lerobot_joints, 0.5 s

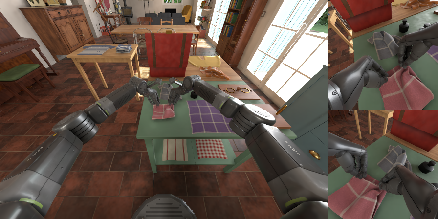R joints 81 15 -75 48 82 -55 25, 674 -42 36, -23 34 -91, 96 21 -16, 0, tips 16 46 125, 21 56 127, 4 51 127, -12 47 122, -28 49 109. L joints 76 16 -67 57 65 -59 43, 667 39 34, -17 -38 -91, -99 5 17, 0, tips 14 -40 125, 22 -50 125, 4 -50 126, -13 -47 122, -28 -49 110. Torso joints 238. Base. Head 0 40. Camera 125 0 528, 70 0 -71, 0 -100 0
{"right_j1.pos": 80.8, "right_j2.pos": 14.6, "right_j3.pos": -75.0, "right_j4.pos": 47.9, "right_j5.pos": 81.6, "right_j6.pos": -55.4, "right_j7.pos": 25.3, "right_grip.pos": 0, "right_thumb_x.pos": 15.7, "right_thumb_y.pos": 45.8, "right_thumb_z.pos": 124.9, "right_index_x.pos": 21.0, "right_index_y.pos": 55.6, "right_index_z.pos": 126.9, "right_middle_x.pos": 3.6, "right_middle_y.pos": 51.4, "right_middle_z.pos": 126.9, "right_ring_x.pos": -12.2, "right_ring_y.pos": 46.9, "right_ring_z.pos": 121.9, "right_little_x.pos": -27.8, "right_little_y.pos": 48.9, "right_little_z.pos": 109.4, "left_j1.pos": 75.9, "left_j2.pos": 16.2, "left_j3.pos": -67.4, "left_j4.pos": 57.4, "left_j5.pos": 64.5, "left_j6.pos": -59.2, "left_j7.pos": 43.4, "left_grip.pos": 0, "left_thumb_x.pos": 13.7, "left_thumb_y.pos": -40.1, "left_thumb_z.pos": 124.6, "left_index_x.pos": 21.5, "left_index_y.pos": -49.7, "left_index_z.pos": 125.5, "left_middle_x.pos": 4.0, "left_middle_y.pos": -50.3, "left_middle_z.pos": 126.4, "left_ring_x.pos": -12.6, "left_ring_y.pos": -46.6, "left_ring_z.pos": 121.8, "left_little_x.pos": -27.9, "left_little_y.pos": -49.2, "left_little_z.pos": 109.6, "t1.pos": 238.0, "forward.pos": 0.0, "left.pos": 0.0, "turn_left.pos": 0.0, "pan.pos": -0.1, "tilt.pos": 40.1}

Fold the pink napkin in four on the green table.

{"right_j1.pos": 80.8, "right_j2.pos": 14.6, "right_j3.pos": -75.0, "right_j4.pos": 47.8, "right_j5.pos": 81.6, "right_j6.pos": -55.5, "right_j7.pos": 25.2, "right_grip.pos": 47, "right_thumb_x.pos": 15.2, "right_thumb_y.pos": 15.4, "right_thumb_z.pos": 124.2, "right_index_x.pos": 20.5, "right_index_y.pos": 77.2, "right_index_z.pos": 124.8, "right_middle_x.pos": 4.4, "right_middle_y.pos": 77.8, "right_middle_z.pos": 124.8, "right_ring_x.pos": -12.3, "right_ring_y.pos": 72.5, "right_ring_z.pos": 121.8, "right_little_x.pos": -28.2, "right_little_y.pos": 77.9, "right_little_z.pos": 109.6, "left_j1.pos": 75.9, "left_j2.pos": 16.2, "left_j3.pos": -67.4, "left_j4.pos": 57.3, "left_j5.pos": 64.5, "left_j6.pos": -59.2, "left_j7.pos": 43.3, "left_grip.pos": 49, "left_thumb_x.pos": 14.7, "left_thumb_y.pos": -15.1, "left_thumb_z.pos": 124.1, "left_index_x.pos": 21.2, "left_index_y.pos": -77.4, "left_index_z.pos": 125.7, "left_middle_x.pos": 3.9, "left_middle_y.pos": -77.3, "left_middle_z.pos": 125.7, "left_ring_x.pos": -12.6, "left_ring_y.pos": -73.6, "left_ring_z.pos": 121.8, "left_little_x.pos": -28.3, "left_little_y.pos": -77.6, "left_little_z.pos": 109.5, "t1.pos": 238.0, "forward.pos": 0.1, "left.pos": -0.1, "turn_left.pos": 0.0, "pan.pos": 0.0, "tilt.pos": 40.0}
